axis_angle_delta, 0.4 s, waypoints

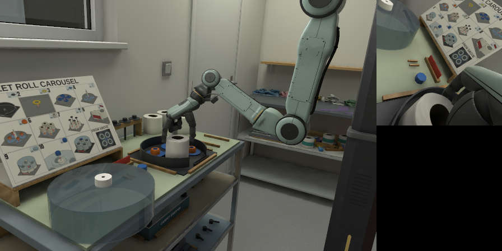R 502 121 984, 0 0 -100, 72 69 0, 58, tips 20 5 149, 20 111 150, 8 54 76, -14 52 67. Base. Camera -119 988 1342, 53 -80 -27, -82 -56 5

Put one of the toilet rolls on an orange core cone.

position: 0.0 0.0 -0.1; rotation: -0.21 -0.98 0.00 0.1; gripper: 6.1; thumb: 0.0 -0.2 0.0; index: 0.0 0.1 0.0; middle: 0.0 0.0 0.0; ring: 0.0 0.0 0.0
base: 0.0 0.0 0.0
